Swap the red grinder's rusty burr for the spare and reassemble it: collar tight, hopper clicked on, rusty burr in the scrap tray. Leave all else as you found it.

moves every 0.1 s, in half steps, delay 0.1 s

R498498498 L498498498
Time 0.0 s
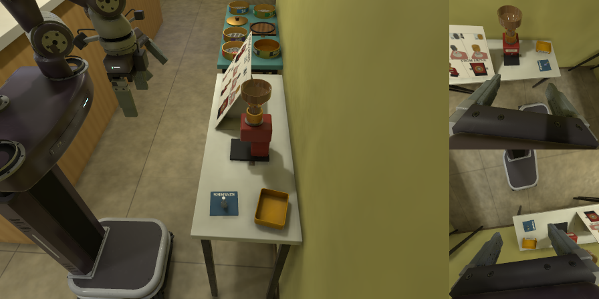C548 R442603379501600501504499600094e388512352 L441621445565573477468499405094e384515445

B504500500
B516500500
B530500500
R514504499 B542500500
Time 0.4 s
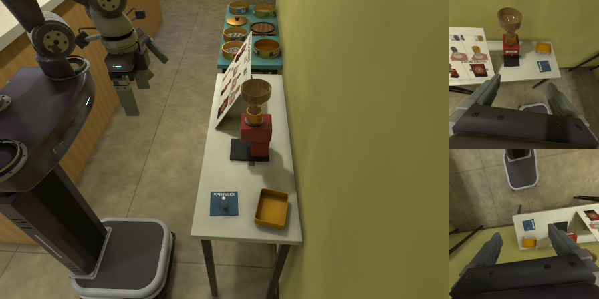C548 R444602379501600501504499600094e391512352 L444621445565572477468499405094e387515445

L516504499 B551499500
B554499500
B552500500
B545500500
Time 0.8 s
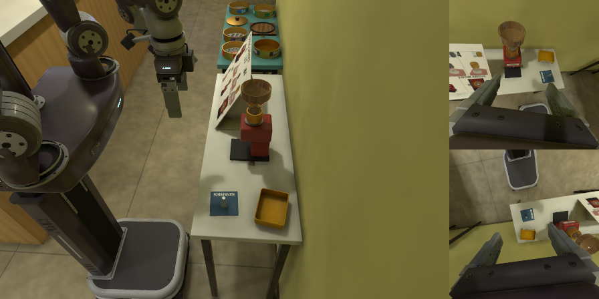C548 R470603378500600501504499600094e412512351 L469622444564573477468499405094e408515444

B534500500
B521500500
hold
hold
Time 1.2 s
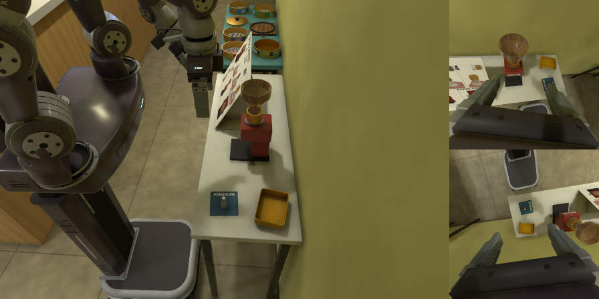C548 R483603377500600501504499600094e427511350 L482622443564573477468499405094e423515443

hold
hold
hold
hold
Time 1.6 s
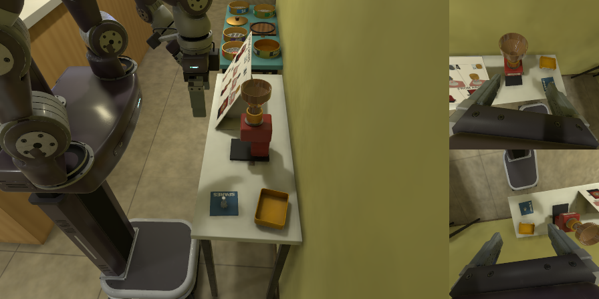C548 R481602377501600501504499600094e428512350 L480621443565573477468499405094e424515443

hold
hold
hold
R497506512500510502460
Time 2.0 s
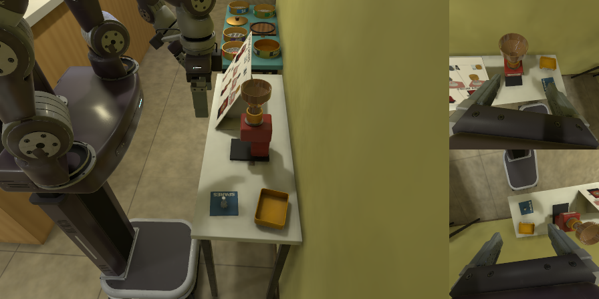C548 R482603377500600501504499600094e428512350 L481621443565573477468499405094e424515443

R499516528500522506460
R502522540502528508462
R508522548504532508500
R510522550504536508500
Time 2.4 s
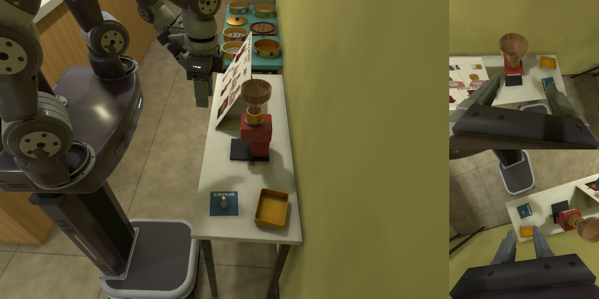C548 R482606384496600501521500598036e432513353 L481621443565573477468499405094e424515443

R510522550504536508500
R512520551506536508500
R514520551506536508500
R516520549506536508500
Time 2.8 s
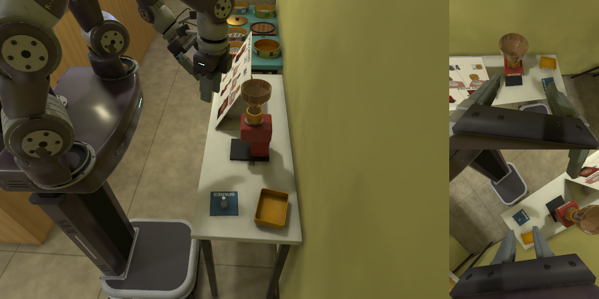C548 R485611396490599506547500588036e440518360 L481621443565573477468499405094e424515443

R518520549508536506500
R520518551508536506500
R520516551508536506500
R522516551510536506500
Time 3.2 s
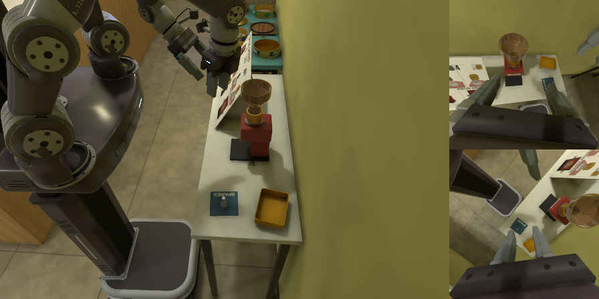C548 R489616407486598513570501572036e447524366 L481621443565573477468499405094e424515443

R522516551510536504500
R524516549510536504500
R524516549510536504500
R526516549512536503500
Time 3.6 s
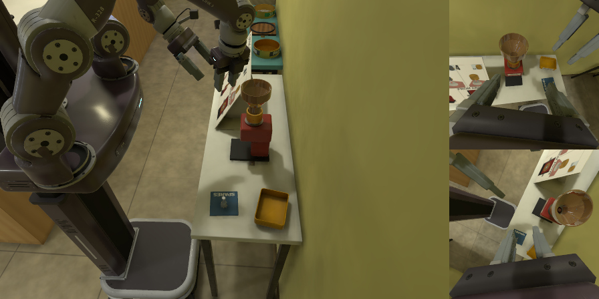C548 R494619418486597522585501553036e453530371 L481621444565573477468499405094e424515443

R528516549512536503500
R528516547510536502500
R528516547510536500500
R528516547512538499500
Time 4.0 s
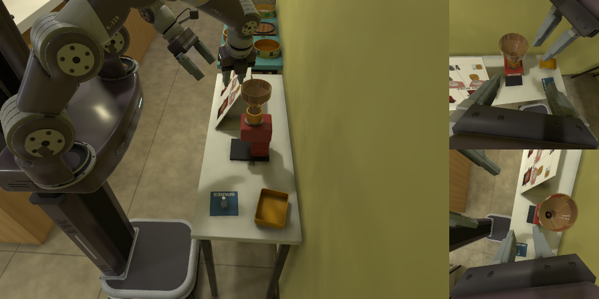C548 R501624430491594533597501525036e457536375 L481621444565573477468499405094e424515443

R530516547512538499500
R530516543512536499500
R530516541512534499500
R523516531510528498500
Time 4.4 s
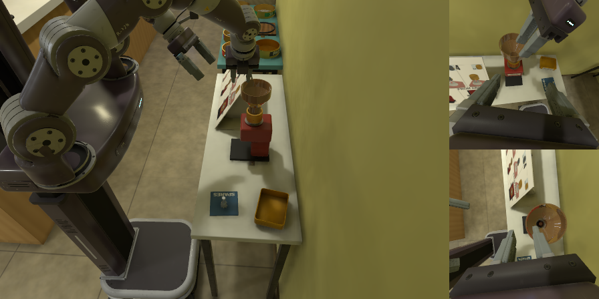C548 R507628441501591541600501497036e459541379 L481621444565573477468499405094e424515443

R515514519506520496500
R508506506504510496500
hold
hold
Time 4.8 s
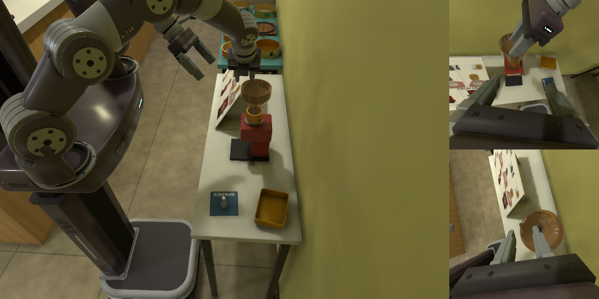C548 R511631445506589544599500485036e460545381 L481621444565573477468499405094e424515443

hold
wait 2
R496498498
R496496498
hold
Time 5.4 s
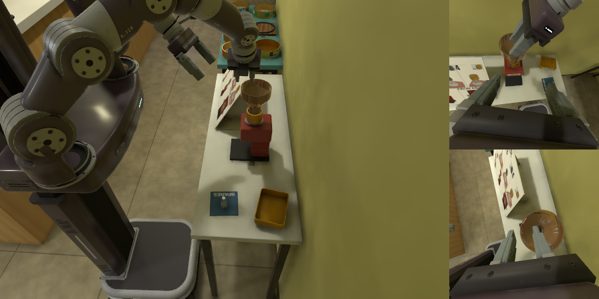C548 R510630445507589545599500485036e460544381 L481621444565573477468499405094e424515443

hold
hold
R490512504
R482528507500498500500
R484540505
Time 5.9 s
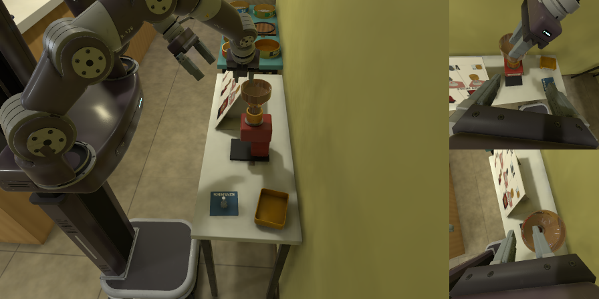C548 R509633445507589545599500485036e460545382 L481621443565573477468499405094e424515443

R494546500500498500500
R498542496
R498530496
R498514498
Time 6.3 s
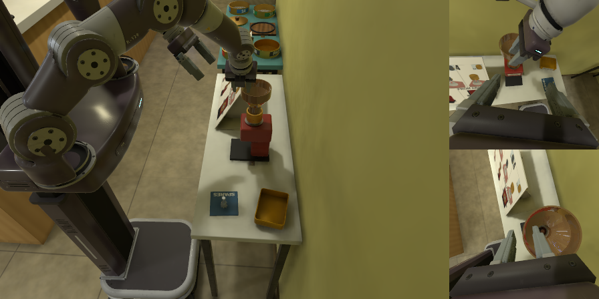C548 R508642446506589544599500487036e462550384 L481621444565573477468499405094e424515443

hold
R496498498
R498498498500500500464
R498498498
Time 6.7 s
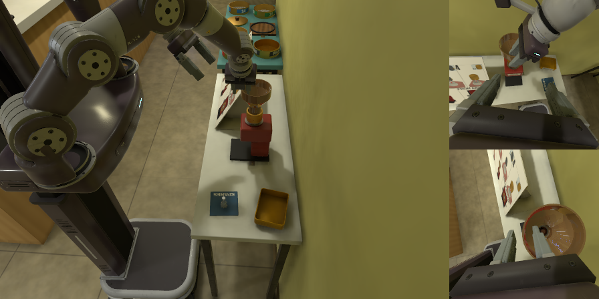C548 R508644446506589545599500487036e462551384 L481621444565573477468499405094e424515443

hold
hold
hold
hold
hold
